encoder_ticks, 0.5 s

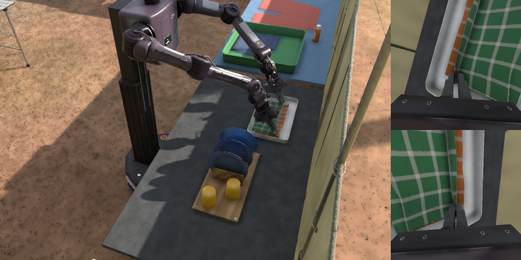R joints 77 -2 -122 38 -38 -8 48, 707 -38 35, 51 2 -86, 86 2 51, 2. L joints 72 32 -108 59 -20 -1 37, 701 194 33, 55 -27 -79, -84 -21 -50, 8. Torso joints 779. Base. Camera 847 -1378 1267, -29 66 -69, 93 37 -2
2919,2020,663,2476,1612,1958,2593,2,2865,2415,815,2714,1818,2035,2467,8,779,0,0,2048

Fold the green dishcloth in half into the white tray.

2916,2008,663,2449,1610,1971,2584,24,2868,2406,817,2698,1812,2044,2465,24,779,0,0,2048
